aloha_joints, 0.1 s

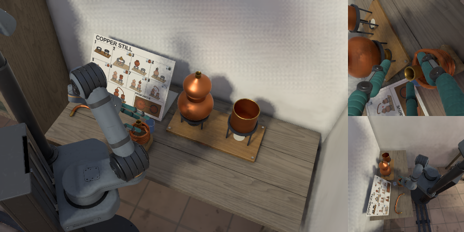R joints 2 -111 34 118 -64 72 -17, 310 273 900, 69 -11 -72, -50 -79 -36, 58. Torso joints 708. Base. Camera 171 -600 2121, 18 57 -80, 95 -30 1
[0.027, -1.938, 0.597, 2.063, -1.115, 1.257, -0.290, 0.45, 0.708, 0.000, 0.000, 0.000]

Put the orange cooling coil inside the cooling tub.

[0.027, -1.938, 0.597, 2.063, -1.115, 1.257, -0.291, 0.16, 0.708, 0.000, 0.000, 0.000]
